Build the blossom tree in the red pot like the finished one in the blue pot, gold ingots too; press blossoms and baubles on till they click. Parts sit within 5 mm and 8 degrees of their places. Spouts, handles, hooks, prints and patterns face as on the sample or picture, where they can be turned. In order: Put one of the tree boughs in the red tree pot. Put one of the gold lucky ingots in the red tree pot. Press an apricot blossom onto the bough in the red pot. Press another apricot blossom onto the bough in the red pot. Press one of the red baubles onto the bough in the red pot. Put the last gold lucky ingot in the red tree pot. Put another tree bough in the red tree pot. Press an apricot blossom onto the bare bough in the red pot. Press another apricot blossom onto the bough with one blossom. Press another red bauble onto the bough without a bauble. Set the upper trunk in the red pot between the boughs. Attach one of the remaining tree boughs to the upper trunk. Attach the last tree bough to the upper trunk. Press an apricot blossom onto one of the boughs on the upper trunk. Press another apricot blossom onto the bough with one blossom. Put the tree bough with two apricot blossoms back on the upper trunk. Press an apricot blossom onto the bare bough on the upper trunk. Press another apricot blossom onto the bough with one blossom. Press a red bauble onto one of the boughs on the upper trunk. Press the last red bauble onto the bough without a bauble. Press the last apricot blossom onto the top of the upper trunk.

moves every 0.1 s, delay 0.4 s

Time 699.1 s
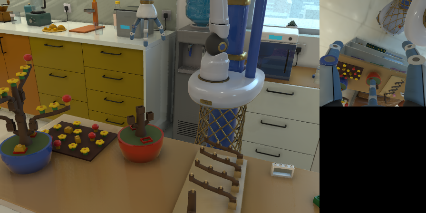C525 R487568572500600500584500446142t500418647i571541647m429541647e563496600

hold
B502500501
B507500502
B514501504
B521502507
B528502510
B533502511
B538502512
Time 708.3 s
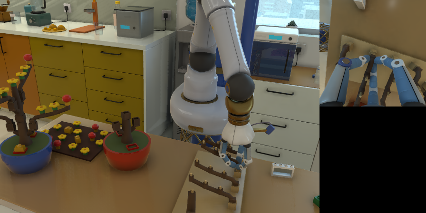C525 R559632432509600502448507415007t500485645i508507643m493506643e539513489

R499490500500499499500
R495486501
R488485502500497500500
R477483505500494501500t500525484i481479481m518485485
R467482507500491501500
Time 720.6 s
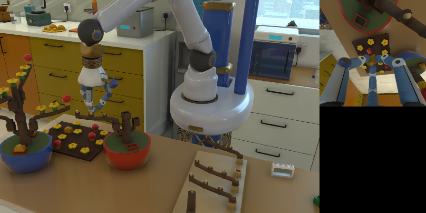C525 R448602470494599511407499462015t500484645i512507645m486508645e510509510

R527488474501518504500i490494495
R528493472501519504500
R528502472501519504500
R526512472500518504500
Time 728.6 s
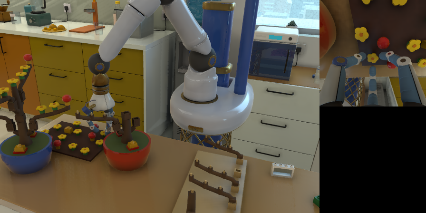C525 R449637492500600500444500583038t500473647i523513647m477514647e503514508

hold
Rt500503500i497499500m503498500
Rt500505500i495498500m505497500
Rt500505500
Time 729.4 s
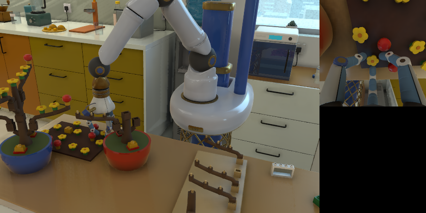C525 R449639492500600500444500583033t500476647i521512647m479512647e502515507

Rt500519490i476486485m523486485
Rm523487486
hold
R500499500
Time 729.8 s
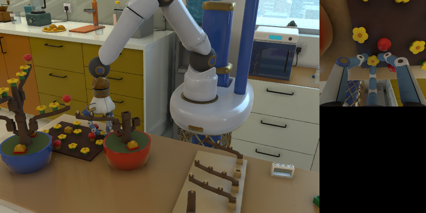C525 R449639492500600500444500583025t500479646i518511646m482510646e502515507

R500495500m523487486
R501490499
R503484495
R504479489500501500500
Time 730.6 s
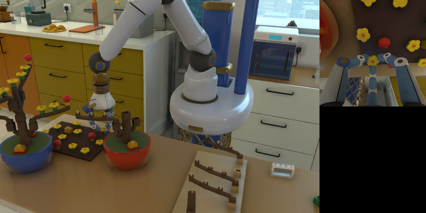C525 R450633491500600500444500583023t500480646i517511646m484509646e504513508

R508457471500507500500
R506456470500508500500
R506456469500509499500
R506458469500510499500e505499499
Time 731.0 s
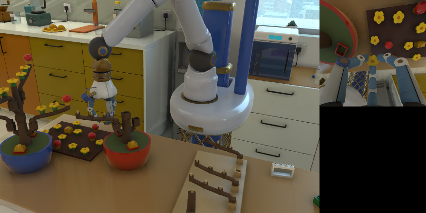C525 R454618480500600501449499586023t500480646i517511646m484509646e513509508

R506466467500510499500
R505474465500510499500
R503485466500509500500
R501493472500507500500
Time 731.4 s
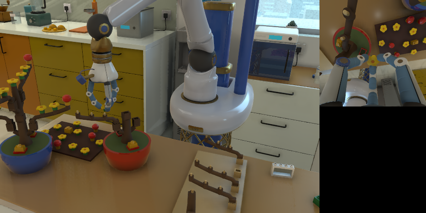C525 R457598467501600501460499592023t500480646i517510646m484509646e520506508

R500500483500504500500
R499504493
R500504499
hold
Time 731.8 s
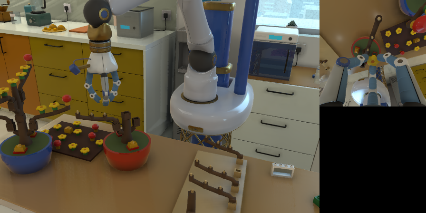C525 R459589453501600501473499596023t500480646i517510646m484509646e520508504

hold
hold
hold
R500504499
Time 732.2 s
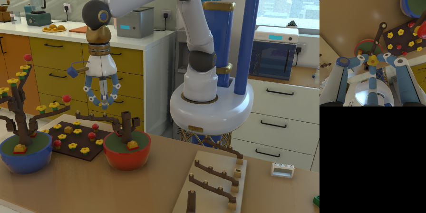C525 R459590450501600501476499597023t500480646i517510646m484509646e519510501

R500508498500499501500
R500508499
R500506500
R500506500
R500507500t500519490i477484485m522487486
R500508500
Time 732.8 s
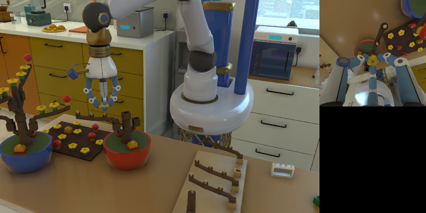C525 R459592449500600501475499597023t500480646i517510646m484509646e519510501

R500508500
R500507500
R500508500
R500508500t500521489i474484483m522487486
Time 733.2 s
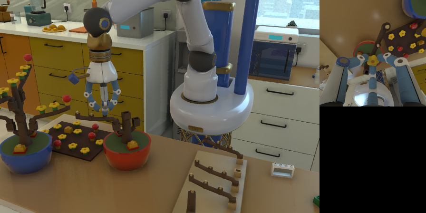C525 R459595449500600501475499597023t500480646i517510646m484509646e519510500

Ri473484482m523486486
R501502500t500522488i472483481m523486485
R501498501m523485485
hold
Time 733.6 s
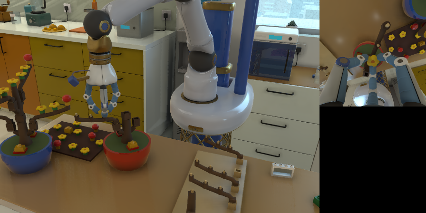C525 R459596449500600501475499597022t500480645i518509646m485509644e519511499

R500500500
R500500500
hold
R500501500t501524487i471482479m525484483
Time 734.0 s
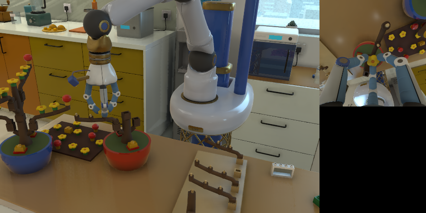C525 R459596449500600501475499597022t500480645i518509646m485509645e519511500

R500504500501501499500t501525486i470481477m527484482
R500507500501503498500i469481477m527483481
R500509500501502498500
R501511500
R501512500i469483478m529483479
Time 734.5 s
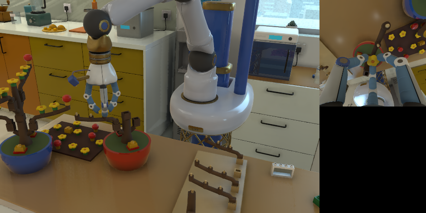C525 R459596449500600501475499597022t500480645i518510646m485509645e519511500

R501512501
R501512501
R501511501
R500505500
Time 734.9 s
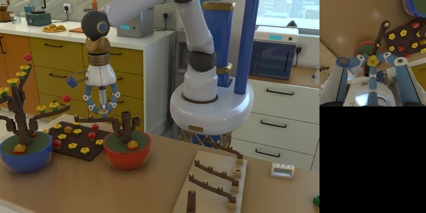C525 R459596449501600502477499597022t500480645i518509645m485509644e518512498

R500500500
R500499501
hold
hold
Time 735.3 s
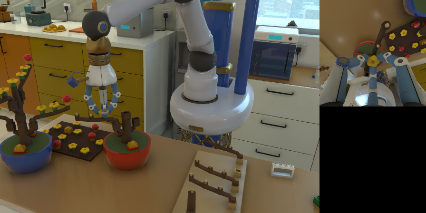C525 R459596449501600501477499597022t500481645i518510645m485510644e518512499

R500500500
Rt500519491i476486485m523486485
Rt500507497i491495496m509495496
Rt500499500i501500500m500500501
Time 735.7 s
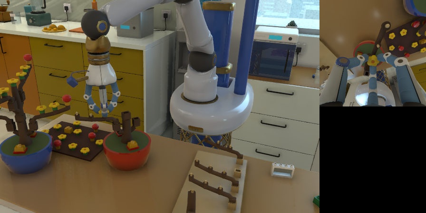C525 R459596449502600502477498597022t500481645i517510645m485510645e518512499

Rt500499500m499501500
Rt500498500i501501500
Rt500498500i501501500m499501499
Rt500498499i502501499m498501499
hold
Ri501501500
Rt500499501i501501501m497501501
Rt500498501i501501501m496501501
Rt500498502i501501501
R500499500t500498501m497501501
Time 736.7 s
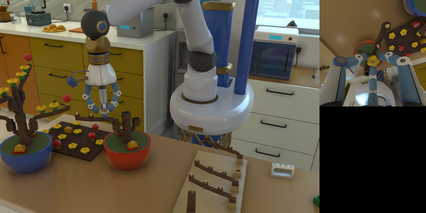C525 R459596449502600502477498597031t500476645i521512645m481512645e518512499

R500495500
R499491501t500499500i501500500
R496488506
R491487513500501500500
R484491522
R478498529500501500500
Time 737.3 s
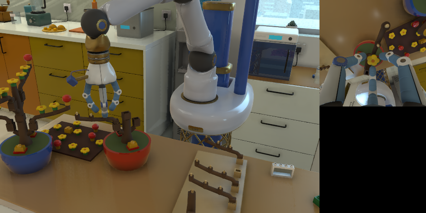C525 R459594449502600502477498597036t500474646i523513646m477513646e518512499

R474511532500501500500
R472524532500501501500
R472532530500501501500
R473535529500501501500
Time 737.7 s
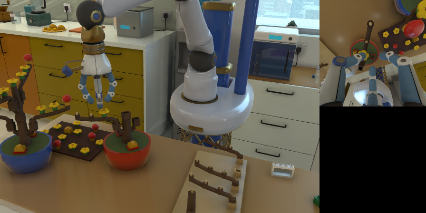C525 R455590454502600502478498598037t500473646i523513646m477513646e517510502

R472535528500501501500
R470534528499501501500
R467534526499501501500
R466533522
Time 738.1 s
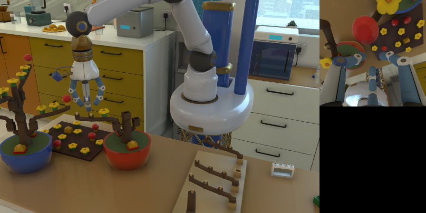C525 R442601469502600502480499598037t500473646i523513646m477513646e511512503

R465531516500501501500
R465528510
R470523505
R477518501
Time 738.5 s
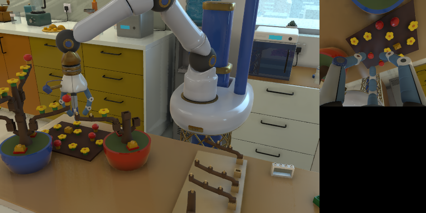C525 R428616481501600501481499598037t500473646i523513646m477513646e500519503

R487513499
R494509499499501502500
R498504500
hold
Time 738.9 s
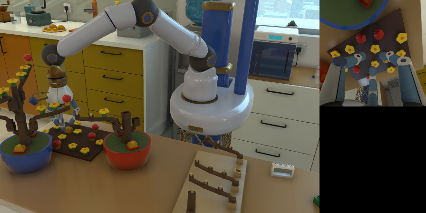C525 R414628485501600501482499598037t500473646i523513646m477513646e487531503

hold
hold
hold
R501506500501499500500
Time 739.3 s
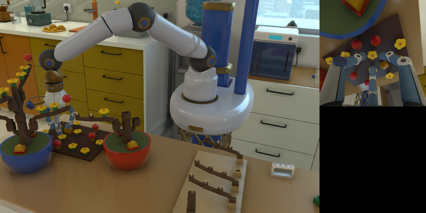C525 R411631484500600500483500598037t500473646i523513646m477513646e484535503

R501512500
R501515500
R501514501
R500511500
R500508500
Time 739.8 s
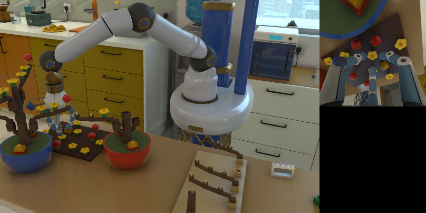C525 R412633484500600501482499598037t500473646i523513646m477513646e484536502

R500504500
hold
R500500500
hold
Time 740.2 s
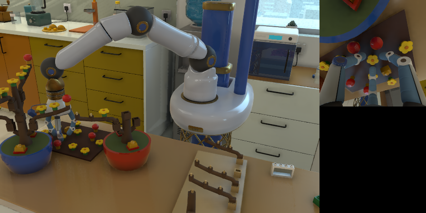C525 R412638484500600501482499598037t500473646i523513646m477513646e483538501

Rt500502500i498499500m502499500
Rt500505500i496498500m504498500
hold
Rt500505500i496498500m504498500
Rt500505500i496498500m504498500
Rt500501500i499500500m501500500
Rt500509496i488493494m512493494
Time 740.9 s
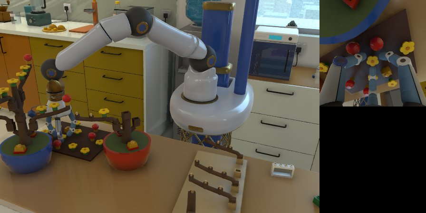C525 R412639485500600501482499598034t500475646i522512646m478512646e482539501

Rt500518491i477487486m523486486
Rt500520489i475485483m526485483
Ri476487485m524486485
Rt500518491i477488486
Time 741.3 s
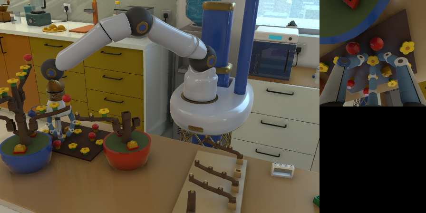C525 R412639485500600501482499598027t500479647i519511647m481511647e482539501

hold
R500499500i476487485
R500495500
R501490501500499499500
